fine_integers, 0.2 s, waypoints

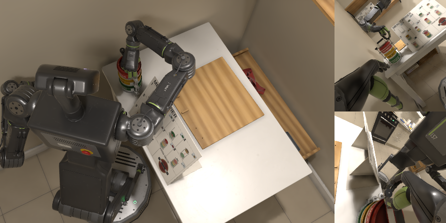R 395 -83 225, 0 0 -100, -100 -5 0, 19, tips 15 30 124, 23 64 125, 6 64 125, -10 40 60, -21 39 54. L 234 252 143, 21 -31 -93, -55 75 -37, 96, tips 15 12 123, 21 -106 124, 4 -106 125, -13 -107 122, -28 -104 102. Base. Camera -356 -372 1650, 39 6 -92, 24 -97 4
39468,-8283,22469,22760,-21647,-24,1904,1483,2965,12393,2334,6368,12538,563,6371,12534,-958,3990,6000,-2107,3941,5424,23358,25244,14349,-9202,28355,-5549,9600,1512,1199,12309,2108,-10565,12424,399,-10619,12530,-1252,-10689,12155,-2807,-10441,10220,0,0,0

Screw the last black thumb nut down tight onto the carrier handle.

39455,-8351,22471,17868,-25819,-25,408,1599,4223,12025,2280,5873,12369,548,5704,12300,-964,4009,5824,-2077,3979,5321,23360,25218,14354,-9202,28358,-5531,9600,1512,1197,12310,2108,-10565,12424,399,-10619,12530,-1252,-10689,12155,-2807,-10441,10220,-24,7,0
